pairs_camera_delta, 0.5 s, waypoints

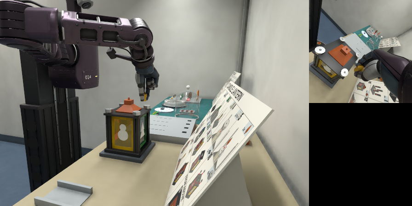R -35 -19 623, -1 98 20, 21 -19 96, 10, tips 13 29 104, 20 53 105, 5 51 105, -8 34 49, -18 33 44. Base. Camera 287, 2 -98 -20

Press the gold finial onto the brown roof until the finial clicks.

position x=-54 y=-28 z=+53 rotation rx=+0.3 ry=-0.1 rz=+0.3 grip=-10 thumb thumb_x=+1 thumb_y=+16 thumb_z=-6 index index_x=-1 index_y=-8 index_z=-3 middle middle_x=+0 middle_y=-9 middle_z=-4 ring ring_x=-1 ring_y=+1 ring_z=-1 little little_x=+0 little_y=+1 little_z=-1 | base forward=+0 left=+0 turn_left=+0.0
